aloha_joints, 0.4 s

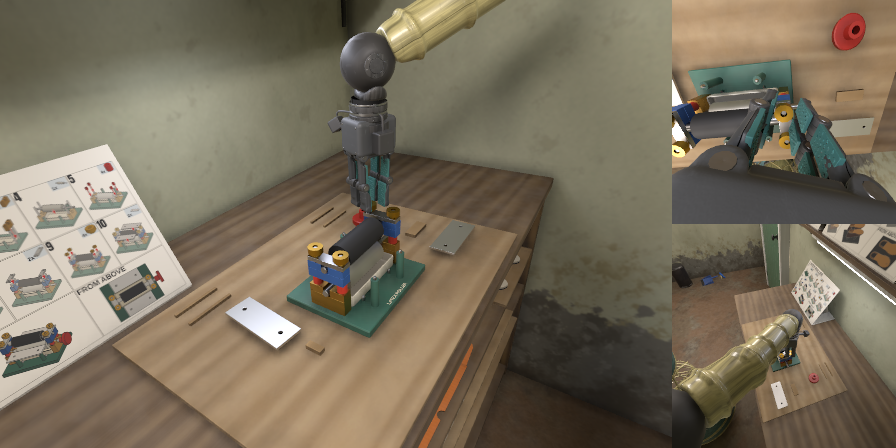R joints 130 44 36 103 -65 -64 -108, 746 -324 151, 0 0 -100, -55 -83 0, 27. Torso joints 609. Base. Camera 519 302 464, 38 -79 -48, -91 -40 -5
[2.272, 0.774, 0.625, 1.789, -1.141, -1.110, -1.881, 0.24, 0.609, 0.000, 0.000, 0.000]

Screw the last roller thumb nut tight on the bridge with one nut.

[2.237, 0.797, 0.669, 1.790, -1.177, -1.132, -2.173, 0.24, 0.609, 0.000, 0.000, 0.000]
